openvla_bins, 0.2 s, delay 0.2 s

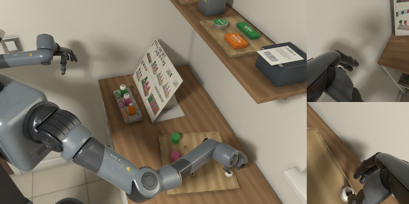R 345 286 1142, -2 71 70, 85 -37 39, 36, tips 17 21 124, 26 73 125, 6 73 125, -13 40 67. L -447 -192 1363, -2 72 70, -24 67 -70, 96, tips 17 13 122, 29 -106 123, 6 -107 125, -18 -107 121. Camera 1059, 2 -72 -70

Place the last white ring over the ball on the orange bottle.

127 138 138 128 128 128 95 128 128 128 128 128 128 128 128 128 128 128 128 128 128 128 128 128 128 255 128 128 128 128 128 128 128 128 128 128 128 128
